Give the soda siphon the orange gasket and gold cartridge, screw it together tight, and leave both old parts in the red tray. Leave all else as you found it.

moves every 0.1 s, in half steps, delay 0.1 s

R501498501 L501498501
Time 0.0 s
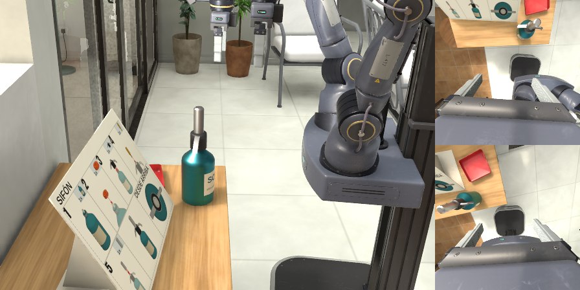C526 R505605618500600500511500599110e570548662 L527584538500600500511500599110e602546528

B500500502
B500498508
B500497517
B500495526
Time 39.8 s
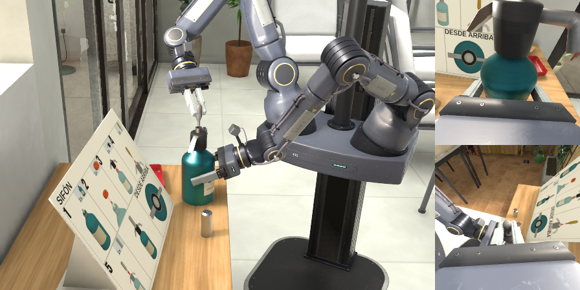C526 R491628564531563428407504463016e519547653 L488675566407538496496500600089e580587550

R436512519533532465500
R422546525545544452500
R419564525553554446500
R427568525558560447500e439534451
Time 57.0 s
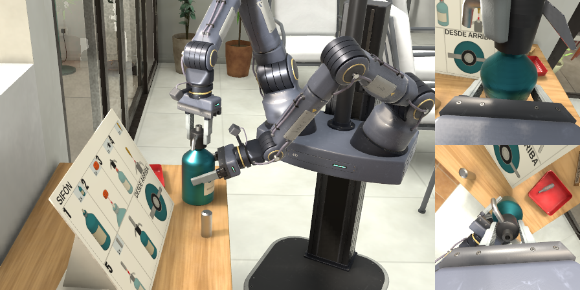C526 R492650566500600500408500540045e517548627 L488675566407537496496500600089e579587550

R503498503500388500500
R501498501501392501500
R501498501501390501500
R501498501500388500500
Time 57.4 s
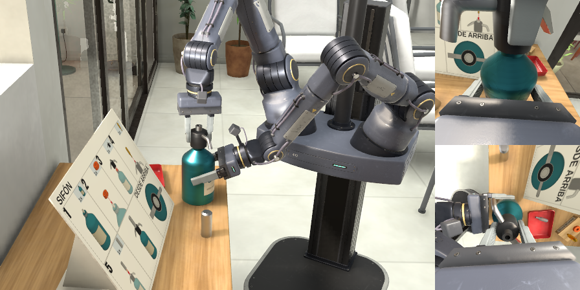C526 R492650566500600500408500462045e514549629 L488675566407537496496500600089e580587550

R503498503500388500500
R503498503501390501500
R503498503501392501500
R501498501500392500500
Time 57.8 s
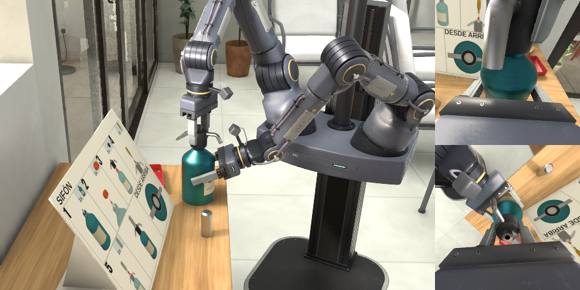C526 R492650566500600500464500407045e512551630 L488675566407537496496500600089e580587550

R501498501500390500500
R501498501501390501500
R501498501500388500500
R501498501500392500500
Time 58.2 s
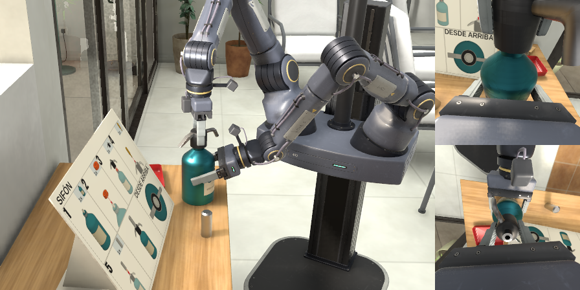C526 R492650566500600500542500409045e509552632 L488675566407538496496500600089e580587550

R501498501500400500500
R501498501500416500500
R504498501500442500500
R503498500500474500500
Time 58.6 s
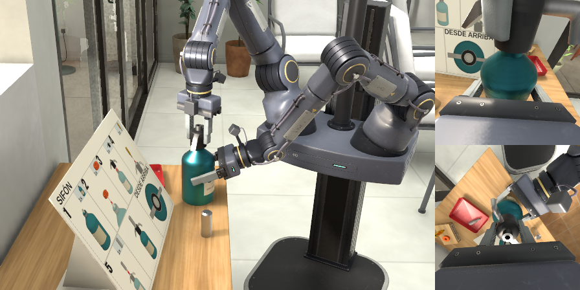C526 R492650566500600500590500456045e507553633 L488675566407538496496500600089e580587550

hold
R501498501500500500500
hold
hold
R503498500500500500515
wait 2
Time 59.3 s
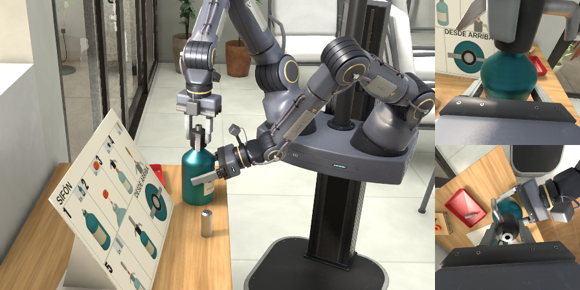C526 R492650566500600500592500462045e507553633 L488675566407538496496500600089e580587550

hold
R503498503
hold
R501490501499508501500
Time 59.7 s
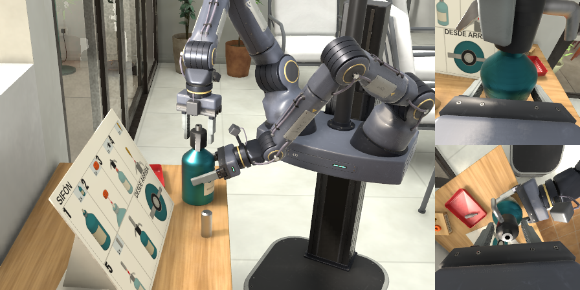C526 R492649566500600500592500462060e507553633 L488675566407538496496500600089e580587550

R503474500499520501500
R503460500500536500500
R503458500500554500500
R501466501500574500500
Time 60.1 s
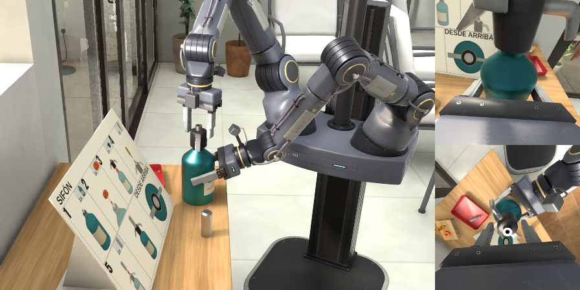C526 R492643566500600500580500440060e510551635 L488675566407538496496500600089e580587550

R503478500500594500500
R503488500500610500500
R503494500500616500500
R501498501500616500500
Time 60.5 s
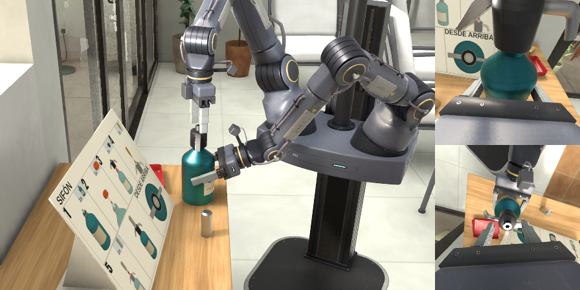C526 R492640566500600500517500401060e512550635 L488675566407538496496500600089e580587550

R501498501500614500500
R501498501500616500500
R503498500500614500500
R503498500500616500500
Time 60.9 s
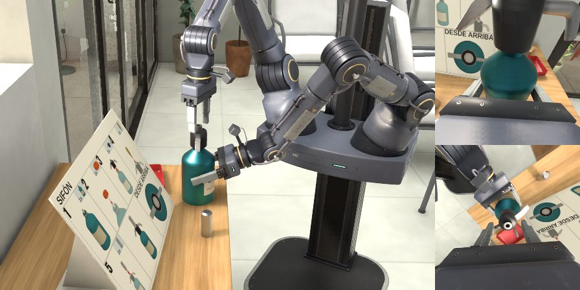C526 R492640566500600500439500421060e514549634 L488675566407538496496500600089e580587550

R503498500500616500500
R501500501500612500500
R503500500500616500500
R504498501500616500500
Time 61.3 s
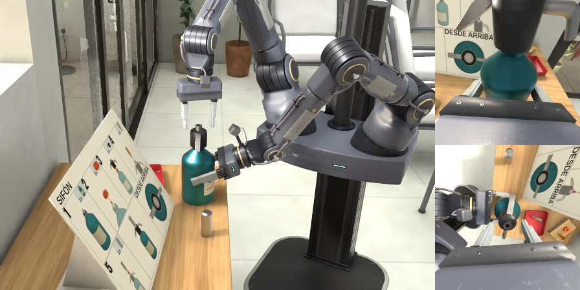C526 R492640566500600500400500494060e516548633 L488675566407538496496500600089e580587550

R503498503500612500500
R501498501500614500500
R501498501500614500500
R503498500500616500500
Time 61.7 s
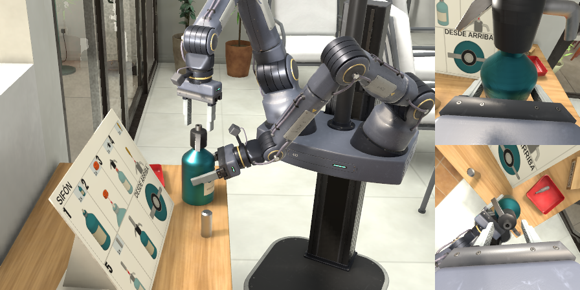C526 R492640566500600500427500569060e518547632 L488675566407538496496500600089e580587550

R501500501500616500500
R503500500500616500500
R503498500500616500500
R503498500500616500500
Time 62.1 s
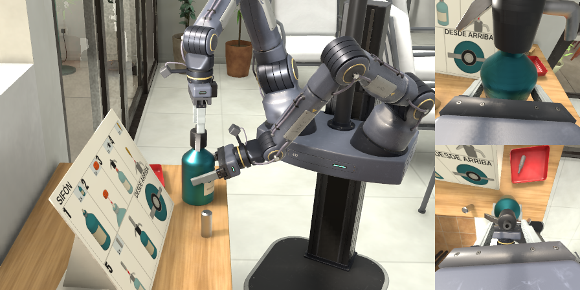C526 R492640566500600500504500600060e520547630 L488675566407538496496500600089e580587550

R501498501500614500500
R501498501499614501500
R501498501499614501500
R503500503500616500500e519496485
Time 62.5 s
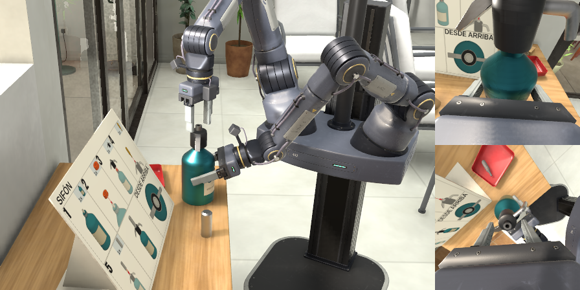C526 R492640566500600500576500565060e523546629 L488675566407538496496500600089e580587550

R501504501500616500500
R503514500500614500500
R503528500500614500500
R503536500500600500500
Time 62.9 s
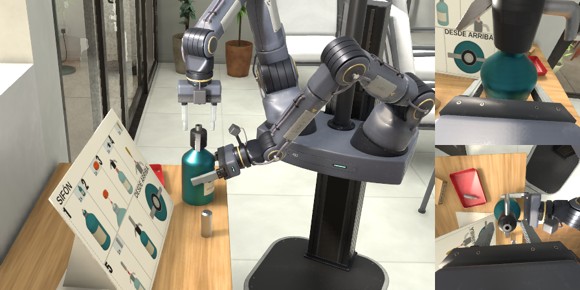C526 R492643566500600500599500487060e527546624 L488675566407538496496500600089e580587550

R504540501500582500500e531504452
R503530503500552500500e541504450
R501512501500522503500e529502469
hold
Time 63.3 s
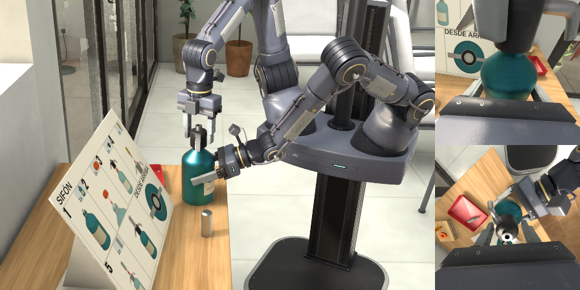C526 R492649566500600500586500448060e533546616 L488675566407538496496500600089e579587550

R501498501500500500500
hold
hold
R501498501500500500474
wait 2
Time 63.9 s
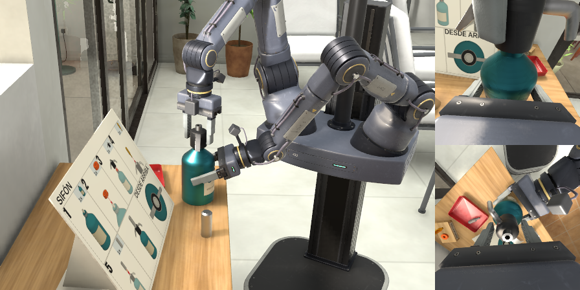C526 R492649566500600500586500448060e533546616 L488675566407538496496500600089e579587550

hold
hold
hold
hold
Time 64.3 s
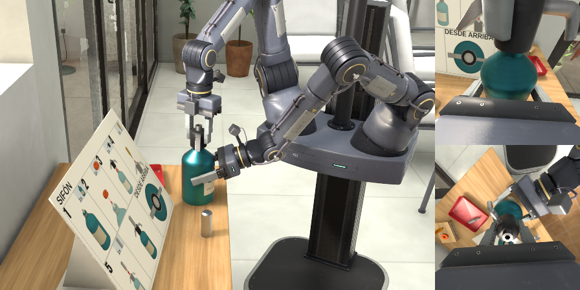C526 R492649566500600500586500448045e533546616 L488675566407538496496500600089e579587550

hold
R503498500500484500500e504500496
R503498500500458500500e504500496
R503498500500432500500
R503498500500408500500
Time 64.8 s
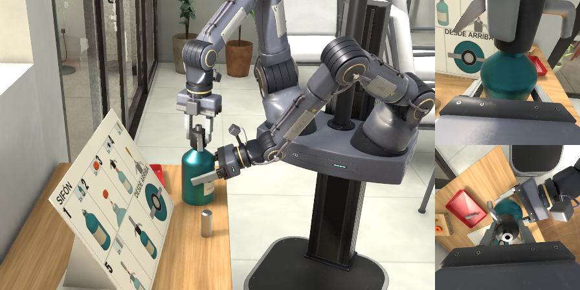C526 R492649566500600500597500474045e532546616 L488675566407537496496500600089e579587550

R501498501500396500500
R501498501500390500500
R504498501500392500500
R504498501500394500500
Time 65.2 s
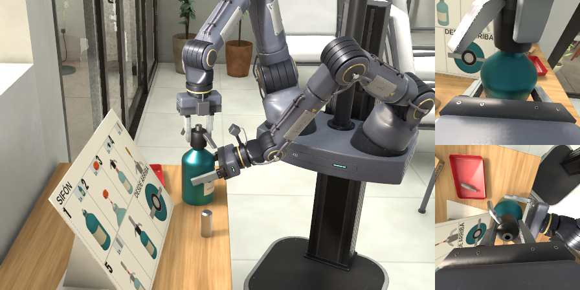C526 R492649566500600500587500549045e527546620 L488675566407537496496500600089e579587550

R504496501500392500500
R503496500500390500500
R504496501500392500500
R504496501500392500500
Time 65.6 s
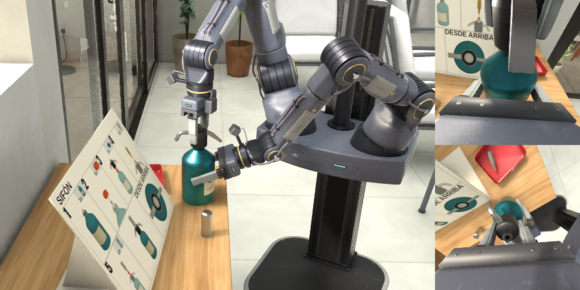C526 R492649566499600500527500596045e523547624 L488675566407537496496500600089e580587550

R504496501500392500500
R501496501501390499500
R503496503501390499500
R504496501500390500500
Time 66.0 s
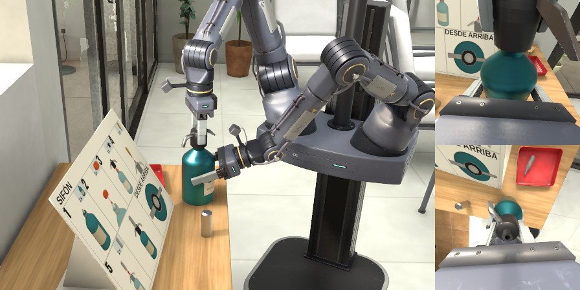C526 R492649566500600500450500586045e519548626 L488675566407537496496500600089e579587550

R504496501500392500500
R503496503501390499500
R503496503501392499500
R503494503500392500500
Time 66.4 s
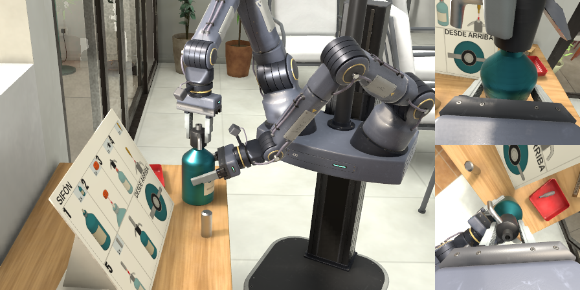C526 R492649566500600500403500525045e516549628 L488675566407538496496500600089e579587550

R503494503500392500500
R503494503501390501500
R501496501501390501500
R501498501500394500500
